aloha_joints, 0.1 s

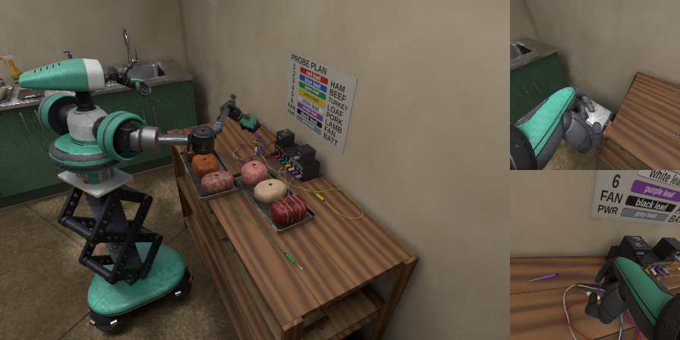R joints 84 58 -78 81 46 -68 99, 659 -408 126, 36 19 -91, 47 -88 0, 12, tips 17 28 106, 17 66 108, 6 44 74, -10 40 66, -21 39 60. L joints 53 61 -27 117 64 -74 73, 535 208 245, 17 -56 -81, -94 -33 3, 11, tips 18 -29 106, 17 -66 108, 6 -44 74, -10 -40 66, -22 -40 59. Torso joints 264. Base. Camera -609 -1198 905, 70 42 -57, 51 -86 0
[0.924, 1.060, -0.465, 2.038, 1.122, -1.299, 1.266, 0.12, 0.018, -0.029, 0.106, 0.017, -0.066, 0.108, 0.006, -0.044, 0.074, -0.010, -0.040, 0.066, -0.022, -0.040, 0.059, 1.467, 1.021, -1.356, 1.422, 0.802, -1.190, 1.730, 0.12, 0.017, 0.028, 0.106, 0.017, 0.066, 0.108, 0.006, 0.044, 0.074, -0.010, 0.040, 0.066, -0.021, 0.039, 0.060, 0.264, 0.000, 0.000, 0.000]

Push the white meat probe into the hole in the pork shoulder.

[0.924, 1.055, -0.468, 2.023, 1.122, -1.294, 1.257, 0.12, 0.018, -0.029, 0.106, 0.017, -0.066, 0.108, 0.006, -0.044, 0.074, -0.010, -0.040, 0.066, -0.021, -0.039, 0.059, 1.468, 1.006, -1.359, 1.406, 0.799, -1.192, 1.727, 0.13, 0.017, 0.029, 0.106, 0.017, 0.065, 0.108, 0.006, 0.044, 0.074, -0.010, 0.040, 0.066, -0.021, 0.039, 0.060, 0.264, -0.008, -0.003, -0.027]
